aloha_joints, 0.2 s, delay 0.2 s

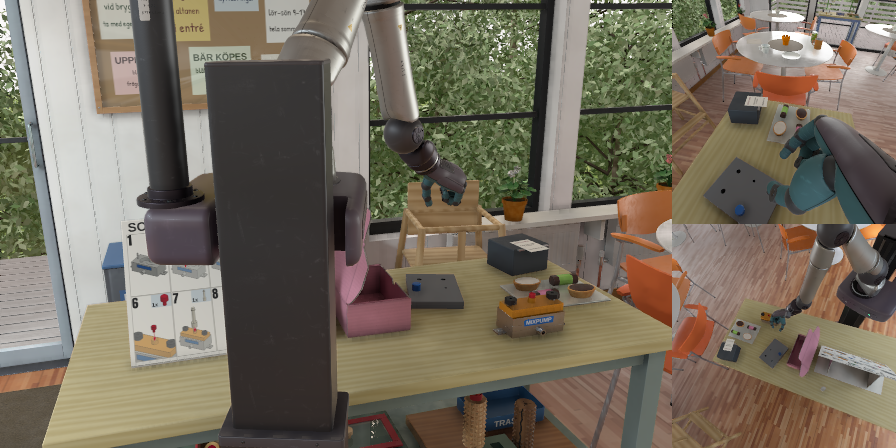R joints 30 40 -5 126 10 -32 46, 461 -259 263, 51 11 -85, 21 -98 0, 19, tips 15 23 124, 15 70 125, 7 44 74, -10 40 66, -21 39 59. Torso joints 906. Base. Camera -823 -139 589, 96 8 -28, 8 -100 -2
[0.515, 0.692, -0.081, 2.199, 0.180, -0.564, 0.801, 0.20, 0.015, 0.023, 0.124, 0.015, 0.070, 0.125, 0.007, 0.044, 0.074, -0.010, 0.040, 0.066, -0.021, 0.039, 0.059, 0.906, 0.000, 0.000, 0.000]

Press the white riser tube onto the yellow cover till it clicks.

[0.003, 0.583, -0.134, 2.251, 1.043, -0.646, 0.615, 0.20, 0.015, 0.023, 0.125, 0.015, 0.070, 0.126, 0.007, 0.044, 0.074, -0.010, 0.040, 0.065, -0.021, 0.039, 0.059, 0.906, 0.000, 0.000, 0.000]
